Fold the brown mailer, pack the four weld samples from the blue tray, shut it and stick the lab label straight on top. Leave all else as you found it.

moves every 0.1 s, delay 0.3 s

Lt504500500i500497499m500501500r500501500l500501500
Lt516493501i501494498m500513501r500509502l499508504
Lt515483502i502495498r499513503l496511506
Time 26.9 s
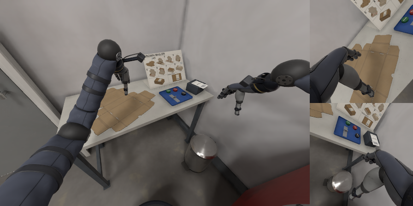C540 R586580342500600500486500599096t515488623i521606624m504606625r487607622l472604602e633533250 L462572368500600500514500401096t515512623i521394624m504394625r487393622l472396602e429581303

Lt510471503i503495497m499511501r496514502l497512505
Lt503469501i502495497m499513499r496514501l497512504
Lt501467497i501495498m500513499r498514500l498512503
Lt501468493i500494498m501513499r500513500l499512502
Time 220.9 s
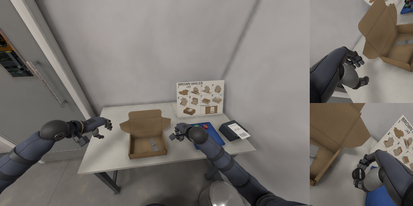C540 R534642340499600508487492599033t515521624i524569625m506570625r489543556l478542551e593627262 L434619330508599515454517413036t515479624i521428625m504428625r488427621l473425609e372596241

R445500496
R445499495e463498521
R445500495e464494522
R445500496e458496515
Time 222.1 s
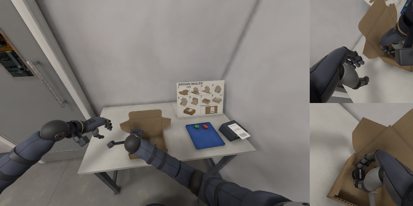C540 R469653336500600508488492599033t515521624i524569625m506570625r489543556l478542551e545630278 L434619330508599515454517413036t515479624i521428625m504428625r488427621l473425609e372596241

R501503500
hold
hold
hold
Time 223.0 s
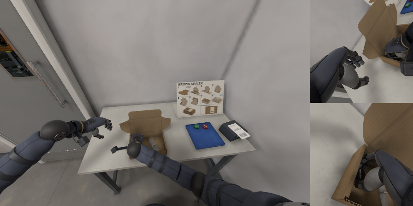C540 R469664336499600508488492599033t515521624i524569625m506570625r489543556l478542551e547631276 L434619330508599515454517413036t515479624i521428625m504428625r488427621l473425609e372596240

R501470496t500497500i500504500m500504500
R505452494500501500500t500493500i500509500m500508500r500499502l500499501
R521454495500505500500t500493500i500510500m500508500r501497503l500500503
R540468498500510499500i500507500r500499505l500499504e518500503
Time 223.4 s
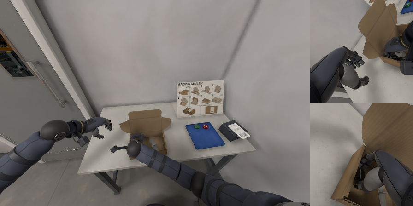C540 R469663336499600508488492599037t515520625i524570626m506572626r489543556l478542551e546631276 L434619330508599515454517413036t515479624i521428625m504428625r488427621l473425609e372596240

R554484503500513499500r500499503l501497504e529502499
R560495505500514500500r500501505l501498505e534504493
R562500505499515500500r500499505e536504489
R561500506500515499500e535502489
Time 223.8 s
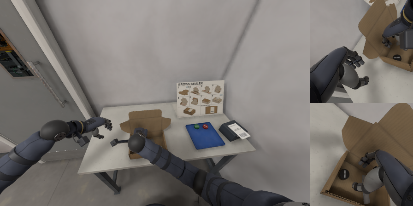C540 R478645334499600509495491599053t515513625i524581625m506581626r490541559l478541554e550630278 L434619330508599515454517413036t515479624i521428625m504428625r488427621l473425609e372596241

R561500506500515499500r500500502l500500502e534501489
R561501506500516499500r500500501e533499488
R561501507500515499500e532497488
R561501509500515500500e531495489
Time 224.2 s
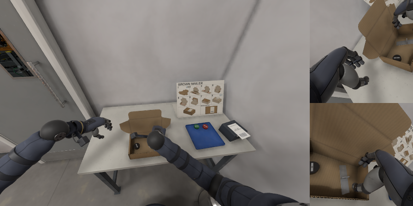C540 R504643337501600509517491598055t515512624i524581626m506581626r490540565l478539559e564631274 L434619330508599515454517413036t515479624i521428625m504428625r488427621l473425609e372596240

R559501515500515500500
R556502522500515499500
R554504527499515499500
R553505529500515500500
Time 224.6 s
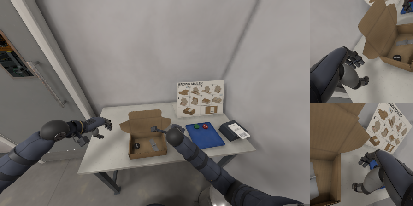C540 R531643340503600508539491592055t515512624i524581626m506581626r490540566l478539560e579630269 L434619330508599515454517413036t515479624i521428625m504428625r488427621l473425609e372596240

R552504530500515500500e512491509
R553503531500515499500e511489512
R553503531501515499500e508489514
R552504530501515499500e505490515
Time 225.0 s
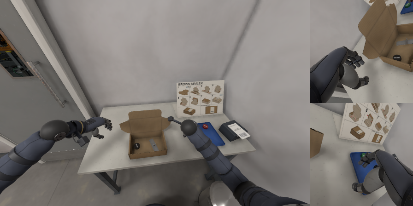C540 R552645349504600507556492582055t515512624i524581626m506581626r490540566l478539560e586628269 L434619330508599515454517413036t515479624i521428625m504428625r488427621l473425609e372596240

R552504530500515500500e503489517
R551506529500515500500e502488519
R543518525501512499500
R533528519501509499500
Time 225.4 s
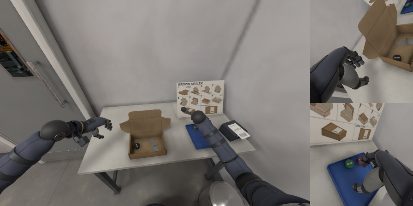C540 R575647363506600505573492568055t515512624i524581626m506581626r490540566l478539560e590623275 L434619330508599515454517413036t515479624i521428625m504428625r488427621l473425609e372596240

R517521510501505499500
R505507503
hold
R499500499500500500500
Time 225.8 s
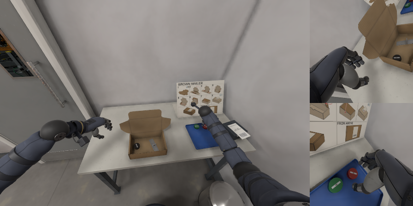C540 R595652374507600504585492552055t515512624i524581626m506581626r490540566l478539560e590619282 L434619330508599515454517413036t515479624i521428625m504428625r488427621l473425609e372596240

R499502500t500504500i500496500m500495500
R499511501t500505500i500495500
R499520501i500495500m500494500
R499521500t499504500i500495500m500494500
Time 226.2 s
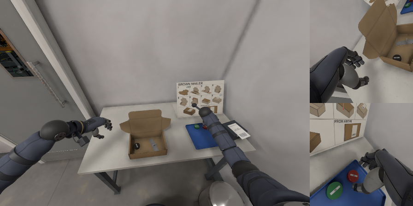C540 R598656376508600504587491549055t515512624i524581626m506581626r490540566l478539560e589619282 L434619330508599515454517413036t515479624i521428625m504428625r488427621l473425609e372596241

R500515500t499504500i500495500m500494500
R500508500t500504500i500494500m500494500
Rt500504500i500494500m500500499
Rt500505500i500494500m500502500
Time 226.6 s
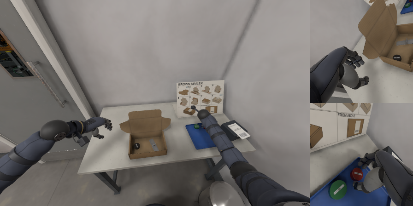C540 R598662376507600504587492549044t515517625i524576626m506575626r490540566l478539560e588620282 L434619330508599515454517413036t515479624i521428625m504428625r488427621l473425609e372596240

Rt500501500i500499500m500499500
Rt501506499i499497499m500495499l501500499
Rt501511497i499494498m500493498r500500497l501500497
Rt501515497i499492498m500492498
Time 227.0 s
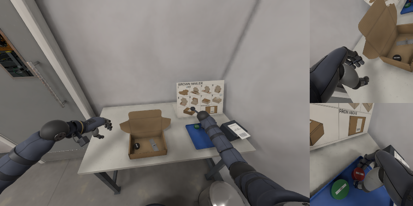C540 R598664376508600504587491549036t515520625i524570626m506572625r490540566l478539560e587621282 L434619330508599515454517413036t515479624i521428625m504428625r488427621l473425609e372596241

Rm500493498r500500497l501500497
Rt501515497i499492498r500500497l501501497
hold
Rr500500497l500500498
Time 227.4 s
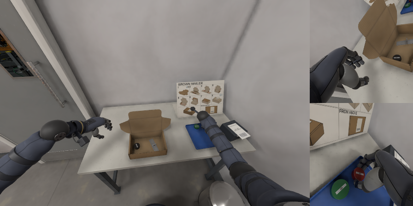C540 R598665376508600504587491549033t515521624i524569625m506569625r490540563l479539557e587621281 L434619330508599515454517413036t515479624i521428625m504428625r488427621l473425609e372596240

Rr500501497l500500498
R500496499
R498476499500499500500r500501497l500501498
R494458497500497500500
R480460488500489500500
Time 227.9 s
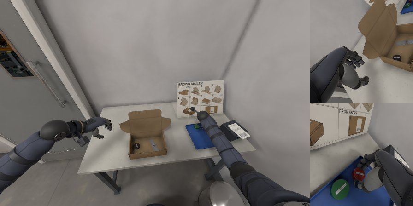C540 R598665376508600504587491549033t515521624i524569625m506569625r490540559l479540554e587621281 L434619330508599515454517413036t515479624i521428625m504428625r488427621l473425609e372596240

R465474479500481500500r499501499l500501499e515503481
R456486474500476500500
R453493473500474500500
R452496472499474500500
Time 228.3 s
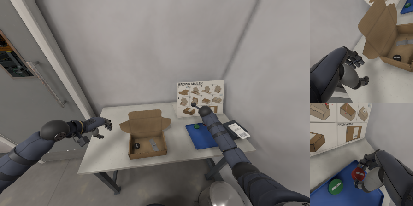C540 R594651374507600505583491555033t515521624i524569625m506569625r490541557l479541552e590620280 L434619330508599515454517413036t515479624i521428625m504428625r488427621l473425609e372596240

R452496472499474500500
R452495472499474501500e510500485
R452495472500474501500e510499488
R452495472500474501500e507499491
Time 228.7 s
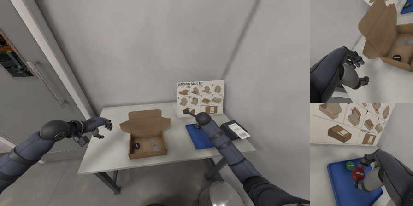C540 R577647364506600507561491579033t515521624i524569625m506569625r490542556l478541551e595622270 L434619330508599515454517413036t515479624i521428625m504428625r488427621l473425609e372596241

R452495473499474501500
R451495474499475501500
R450496476500477500500
R448497481500484500500
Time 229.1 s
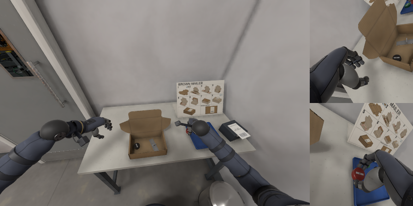C540 R554644350502600509522491597033t515521624i524569625m506569625r490542556l478541551e599622264 L434619330508599515454517413036t515479624i521428625m504428625r488427621l473425609e372596241

R446498487500492501500
R445499492500497501500
R445500494
R444500494e453509517
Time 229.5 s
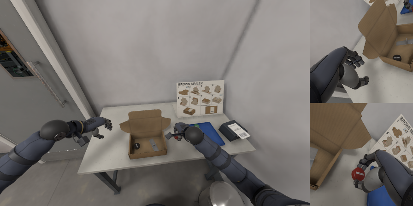C540 R532642340500600509490491599033t515521624i524569625m506569625r490542556l478541551e595624266 L434619330508599515454517413036t515479624i521428625m504428625r488427621l473425609e372596241

R445500494
R445500494
R446502494
R452512495
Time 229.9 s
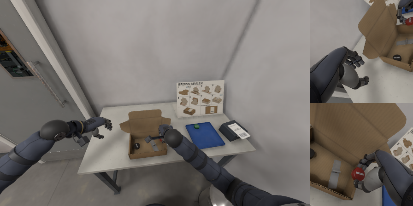C540 R508642337499600509488491599033t515521624i524569625m506569625r490542556l478541551e575630272 L434619330508599515454517413036t515479624i521428625m504428625r488427621l473425609e372596241

R462527495
R479541497e493504491
R494548499e506504489
R502538500
